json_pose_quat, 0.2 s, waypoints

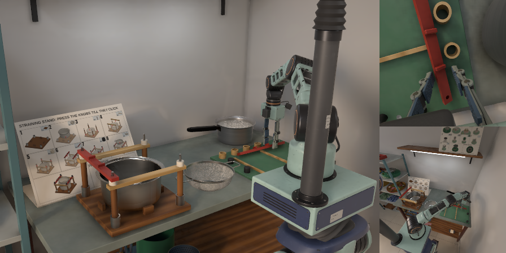R 570 -412 888, 0 0 -100, 100 -1 0, 45. Base. Camera -652 916 1551, 77 -55 -32, -58 -82 1
{"arm": {"position": [0.570, -0.412, 0.888], "rotation": [0.001, -0.712, -0.703, 0.000], "gripper": 0.045}, "base": [0.000, 0.000, 0.000]}

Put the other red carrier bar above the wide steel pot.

{"arm": {"position": [0.570, -0.413, 0.885], "rotation": [0.000, -0.712, -0.702, 0.000]}}
